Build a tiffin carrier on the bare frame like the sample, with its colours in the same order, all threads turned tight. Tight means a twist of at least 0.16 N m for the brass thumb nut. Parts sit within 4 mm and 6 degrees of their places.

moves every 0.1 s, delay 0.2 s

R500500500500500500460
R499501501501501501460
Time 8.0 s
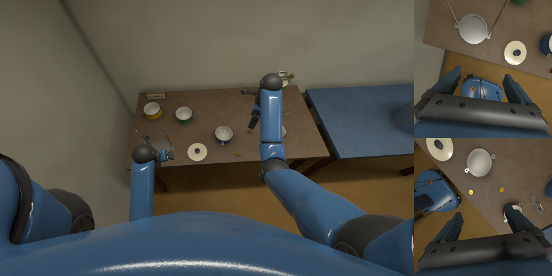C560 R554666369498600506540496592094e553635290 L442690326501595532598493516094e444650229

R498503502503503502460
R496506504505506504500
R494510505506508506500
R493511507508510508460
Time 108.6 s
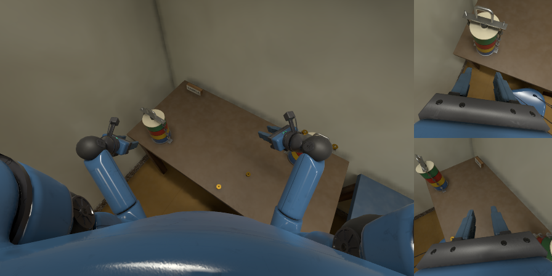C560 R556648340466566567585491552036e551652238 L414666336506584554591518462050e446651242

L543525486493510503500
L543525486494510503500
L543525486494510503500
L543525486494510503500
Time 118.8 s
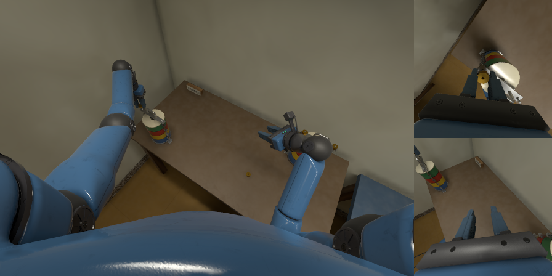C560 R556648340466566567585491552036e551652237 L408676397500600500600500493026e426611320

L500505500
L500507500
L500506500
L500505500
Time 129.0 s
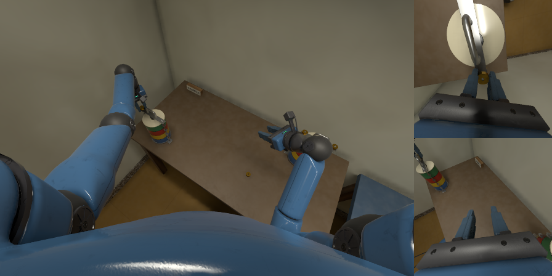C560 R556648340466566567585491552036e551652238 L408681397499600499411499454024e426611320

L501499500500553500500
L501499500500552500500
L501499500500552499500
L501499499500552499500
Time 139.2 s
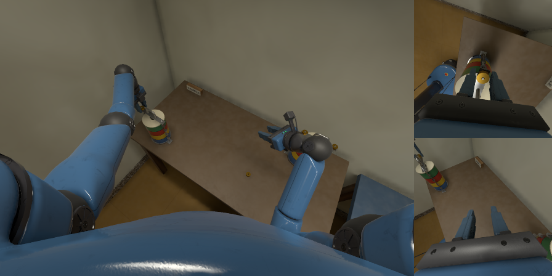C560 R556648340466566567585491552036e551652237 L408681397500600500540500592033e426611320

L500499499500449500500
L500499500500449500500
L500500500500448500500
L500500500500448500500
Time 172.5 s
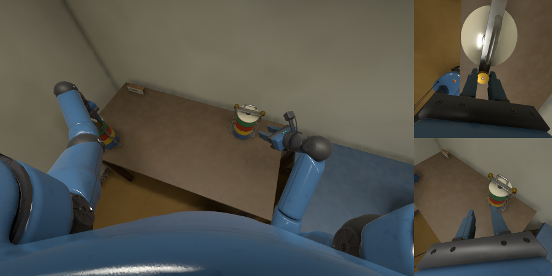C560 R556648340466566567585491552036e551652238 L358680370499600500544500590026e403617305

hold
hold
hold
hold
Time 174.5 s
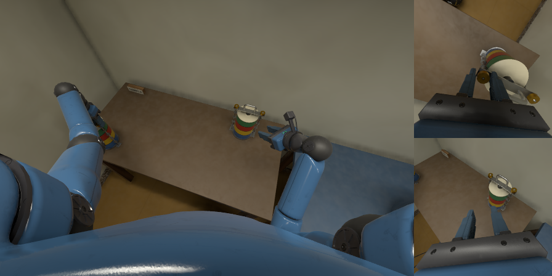C560 R556648340466566567585491552036e551652238 L358681370500600501400500498033e403618304

L500500499500448500500
L500499499500448500500
L500499500500447499500
L500500500500447499500
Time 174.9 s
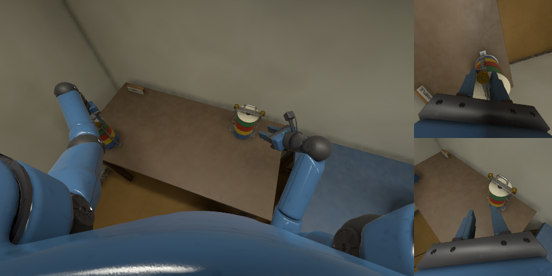C560 R556648340466566567585491552036e551652237 L358681370500600500431500427033e403618304

L500500500500448500500
L500500500500448500500
L500500500500448500500
L500499500500447500500
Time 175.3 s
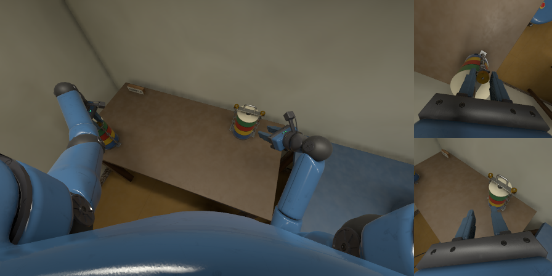C560 R556648340466566567585491552036e551652238 L358681370500600500505500400033e403618304

L500499500500448500500
L500500500500448500500
L500500499500449500500
L500500499500456500500
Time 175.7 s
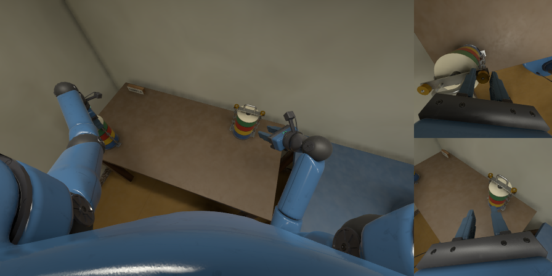C560 R556648340466566567585491552036e551652238 L358681370500600500575500434033e403618304

L500500500500467500500
L500499500500482500500
L500499500500494500500
hold
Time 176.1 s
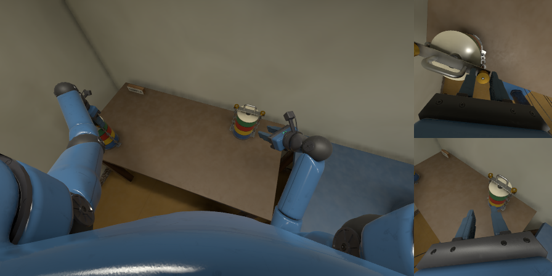C560 R556648340466566567585491552036e551652238 L358681370500600500599500487033e403618304

L500500500500500500467
hold
hold
hold
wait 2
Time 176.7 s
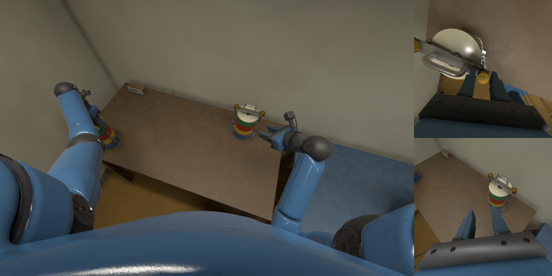C560 R556648340466566567585491552036e551652238 L358681370500600500599500490033e403618304

hold
hold
L500500500500514500500
L500500500500529500500
L500499500500540500500
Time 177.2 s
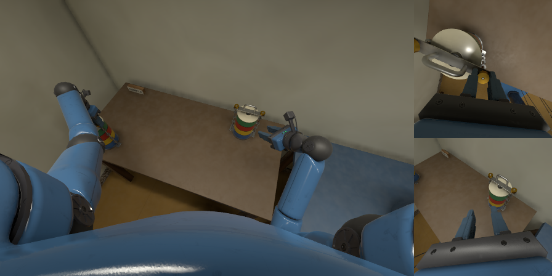C560 R556648340466566567585491552036e551652238 L358681370500600500599500490025e403617304

L500499500500548500500
L500499500500551500500
L500499500500552500500
L500499500500552500500
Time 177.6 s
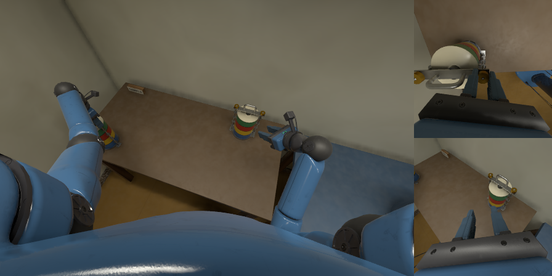C560 R556648340466566567585491552036e551652237 L358681370500600500578500437024e403617304

L500499500500552500500
L500499500500553500500
L500499500500553500500
L500499500500552500500
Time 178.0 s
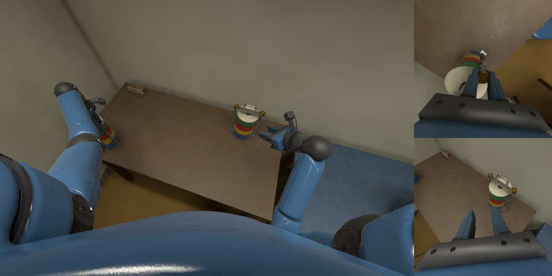C560 R556648340466566567585491552036e551652238 L358681370500600500509500400024e403617305

L500499500500552500500
L500499500500553500500
L500499500500552500500
L500499500500552500500
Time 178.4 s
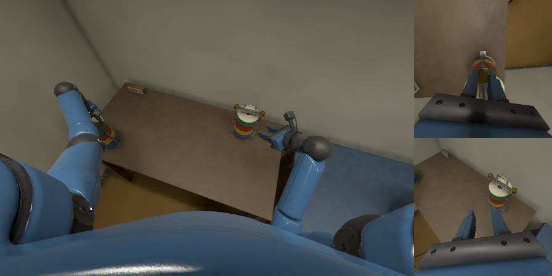C560 R556648340466566567585491552036e551652238 L358681370500600500434500424024e403617305

L500499500500553500500
L500499500500553500500
L500499500500552500500
L500499500500552500500
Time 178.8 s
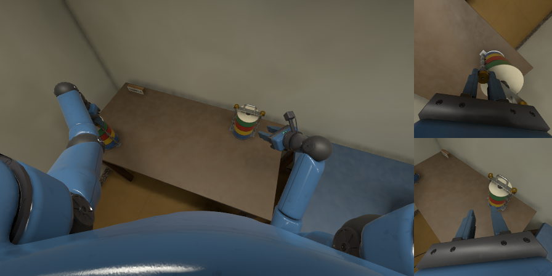C560 R556648340466566567585491552036e551652238 L358681370500600500400500495024e403617305

L500499500500552500500
L500499500500553500500
L500499500500553500500
L501499500500552500500
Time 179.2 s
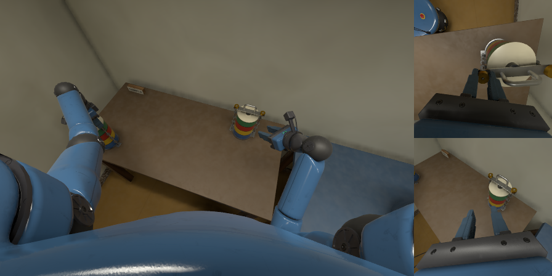C560 R556648340466566567585491552036e551652237 L358681370500600500427500568024e403617305

L501499500500552500500
L501499500500553500500
L500499500500551500500
L500499500500544500500
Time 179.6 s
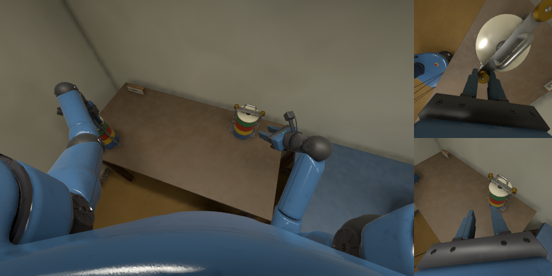C560 R556648340466566567585491552036e551652237 L358681370500600500498500600024e403617304

L500499500500533500510
L500499500500518500509
L500499500500506500500
hold
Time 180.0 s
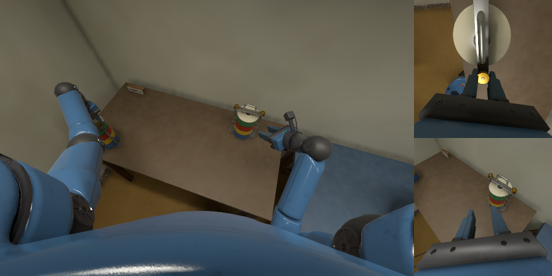C560 R556648340466566567585491552036e551652238 L358681370500600500560500580024e403617305

L501499499
hold
L500500500500498500500
L500500500500487500500
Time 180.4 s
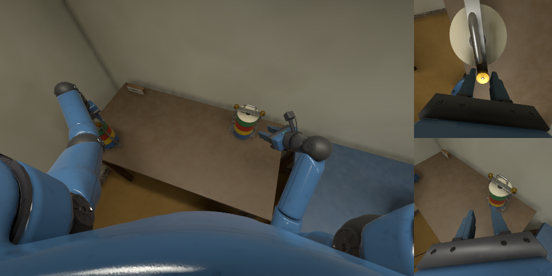C560 R556648340466566567585491552036e551652237 L358681370500600500564500577033e403618304

L500500500500474500500
L500500499500462500500
L500499499500454500500
L500500500500450500500
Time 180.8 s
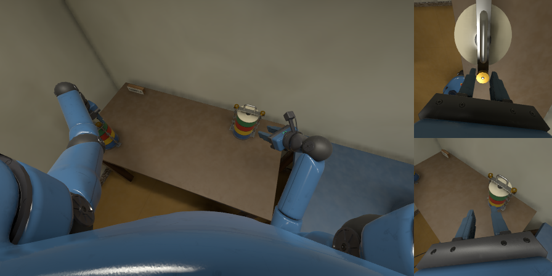C560 R556648340466566567585491552036e551652238 L358681370500600500547500588033e403618305

L500500500500450500500
L500499500500450500500
L500499500500449500500
L500500500500449500500
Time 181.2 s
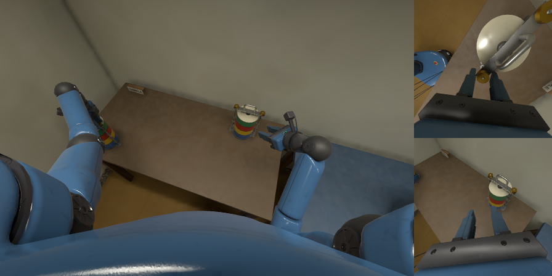C560 R556648340466566567585491552036e551652238 L358681370500600500476500597033e403617305

L500500500500450500500
L500499500500450500500
L500499499500449500500
L500500499500449500500
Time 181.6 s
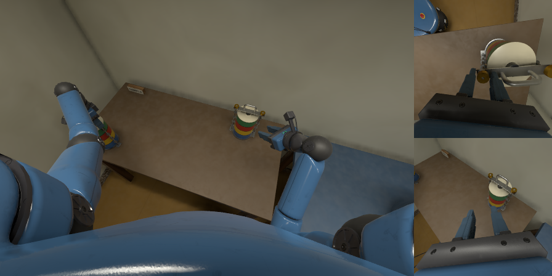C560 R556648340466566567585491552036e551652238 L358681370500600500415500552033e403617305

L500500500500450500500
L500500500500450500500
L500500500500450500500
L500500500500449500500
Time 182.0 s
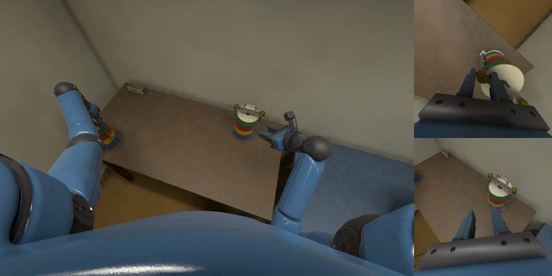C560 R556648340466566567585491552036e551652238 L358681370500600500402500478033e403617305

L500499500501449500500
L500499500501450500500
L500500499500450500500
L500500500500450500500
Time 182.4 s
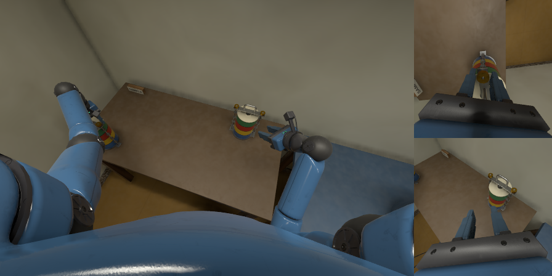C560 R556648340466566567585491552036e551652237 L358681370500600500446500416033e403618304

L501500500500450499500
L501499500500449499500
L500499499500449500500
L500500500500450500500
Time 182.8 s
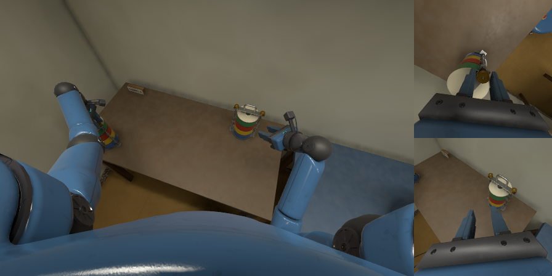C560 R556648340466566567585491552036e551652238 L358681370500600500520500402033e403618304

L500500500500450500500
L500499500500449500500
L500500500500451500500
L500500500500458500500
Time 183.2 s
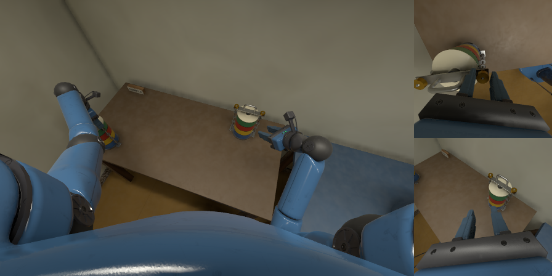C560 R556648340466566567585491552036e551652238 L358681370500600500583500444033e403618304

L500500500500468500500
L500500499500482500500
hold
L500499500
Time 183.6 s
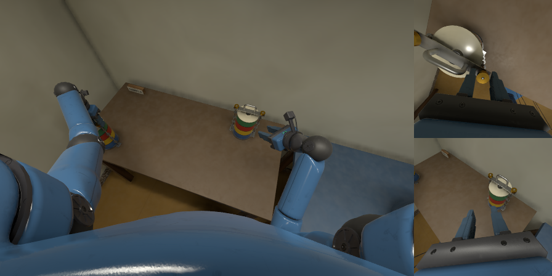C560 R556648340466566567585491552036e551652237 L358681370500600500600500504033e403618304

L500499500500500500467
hold
hold
hold
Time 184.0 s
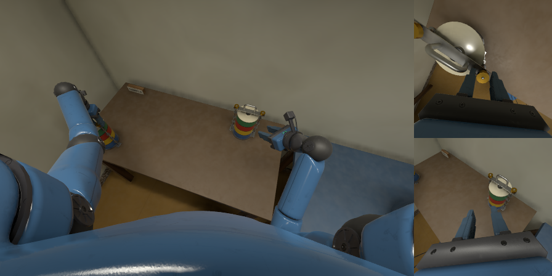C560 R556648340466566567585491552036e551652238 L358681370500600500600500509033e403618304

hold
hold
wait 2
L500500500500513500500
L500500500500528500500
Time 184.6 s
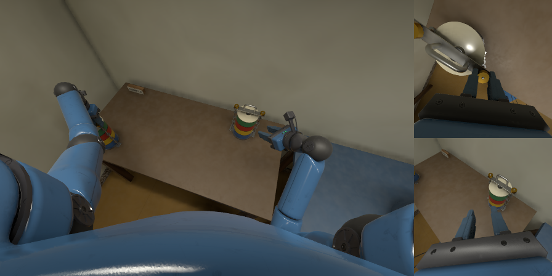C560 R556648340466566567585491552036e551652238 L358681370500600500600500509024e403618304

L500500500500539500500
L500500500500546500500
L500500500500550500500
L500500500500550500500
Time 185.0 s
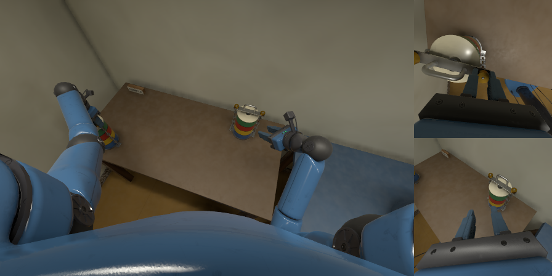C560 R556648340466566567585491552036e551652238 L358681370500600500593500464024e403617304

L500500500500550500500
L500500500500551500500
L500500500500551500500
L501500500500550500500
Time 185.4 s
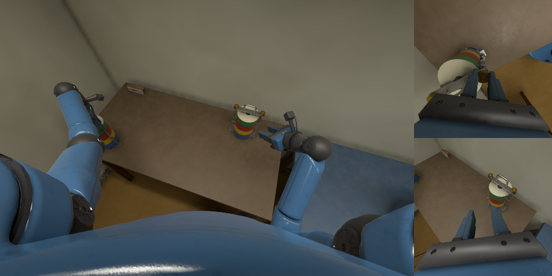C560 R556648340466566567585491552036e551652238 L358681370500600500542500409024e403617305

L501500500500550500500
L501500500500551500500
L500500500501551500500
L500500499500550500500
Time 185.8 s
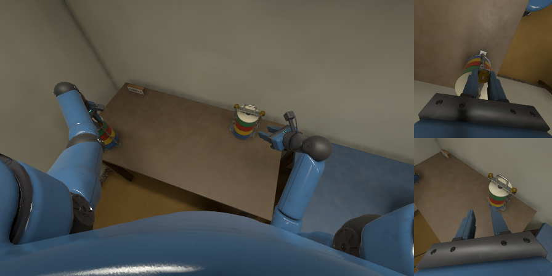C560 R556648340466566567585491552036e551652238 L358681370500600500466500406024e403617305

L500500499500550500500
L501499500500551500500
L501499500500551500500
L500499500500550500500
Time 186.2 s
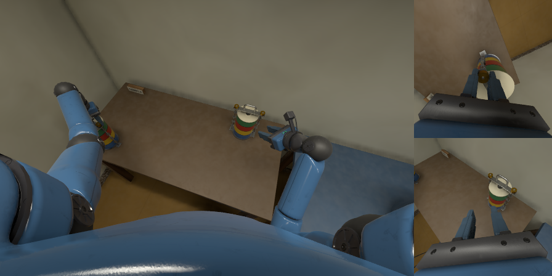C560 R556648340466566567585491552036e551652237 L358681370500600500410500456024e403617304

L500499499500550500500
L500499499500551500500
L500499500500551500500
L500499500500551500500
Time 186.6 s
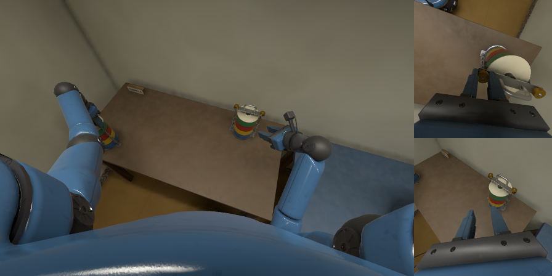C560 R556648340466566567585491552036e551652237 L358681370500600500405500532024e403617304

L500499500500550500500
L500499500500550500500
L500499500500551500500
L500499500500551500500
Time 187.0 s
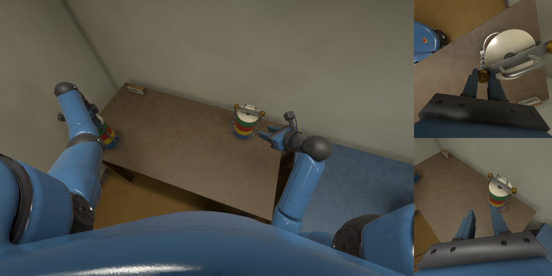C560 R556648340466566567585491552036e551652238 L358681370500600500454500589024e403617305

L500499500500550500500
L500499500500549500500
L500499500500542500500
L500499500500532500510
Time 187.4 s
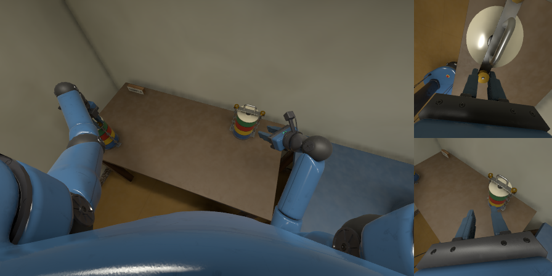C560 R556648340466566567585491552036e551652238 L358681370500600500529500596024e403618304

L500499500500518500509
L500499500500506500500
hold
hold
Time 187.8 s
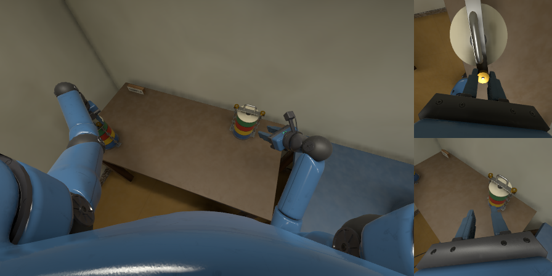C560 R556648340466566567585491552036e551652238 L358681370500600500564500577025e403618304

hold
L500500499500498500500
L500500499500487500500
L500500499500474500500
L500500500500462500500
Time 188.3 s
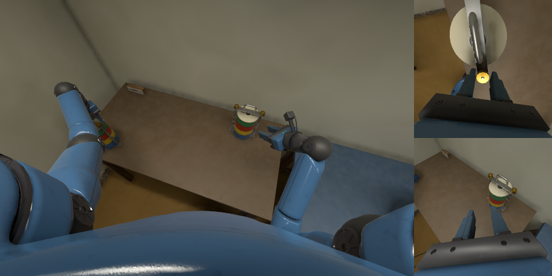C560 R556648340466566567585491552036e551652237 L358681370500600500563500577033e403618304

L500500500500454500500
L500499500500451500500
L500499500500449500500
L500500500500449500500
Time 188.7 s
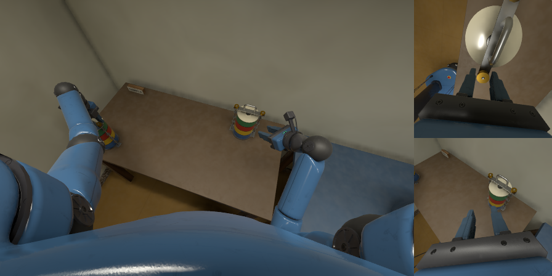C560 R556648340466566567585491552036e551652238 L358681370500600500514500599033e403618304

L501500500500450500500
L501500500500450500500
L500500499500449500500
L500499499500450500500
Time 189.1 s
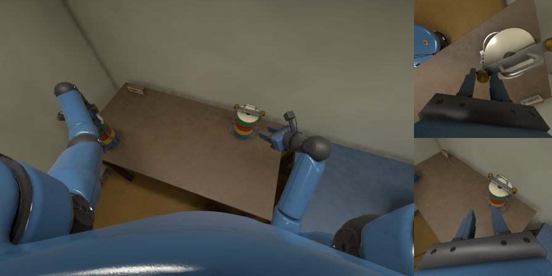C560 R556648340466566567585491552036e551652238 L358681370500600500441500581033e403618304

L500499500500450500500
L500500500500449500500
L500500500500449500500
L500500500500450500500
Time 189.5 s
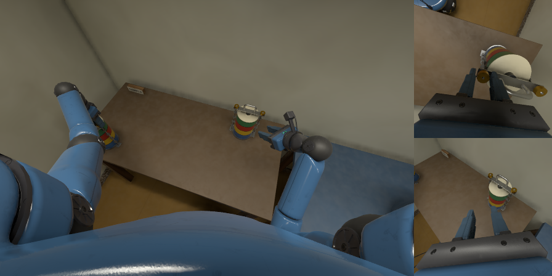C560 R556648340466566567585491552036e551652238 L358681370500600500401500517033e403618304

L500499500501450500500
L500499500501450500500
L500500499500450499500
L500500500500449499500
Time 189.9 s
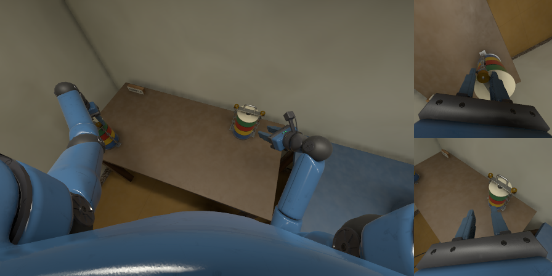C560 R556648340466566567585491552036e551652237 L358681370499600500418500443033e403618304

L500500500500449500500
L500500500500450500500
L500499500500450500500
L500499500500450500500
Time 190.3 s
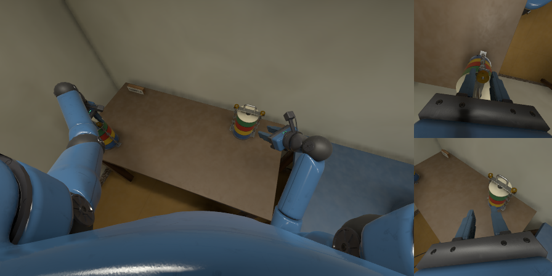C560 R556648340466566567585491552036e551652238 L358681370500600500482500402033e403618304

L500500500500450500500
L500500499500449500500
L500499499500449500500
L500500500500450500500
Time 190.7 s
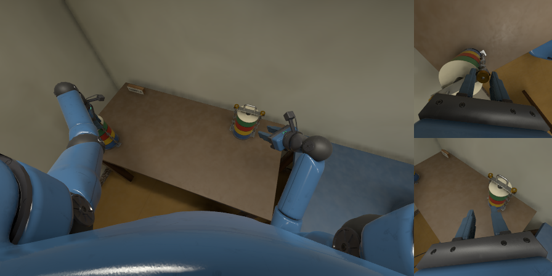C560 R556648340466566567585491552036e551652238 L358681370500600500555500417033e403617305

L500500500500451500500
L500499500500458500500
L500499500500468500500
L500500500500482500500
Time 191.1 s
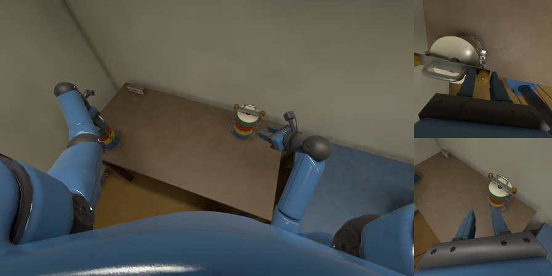C560 R556648340466566567585491552036e551652238 L358681370500600500598500478033e403617304

hold
hold
L500499500500500500467
hold
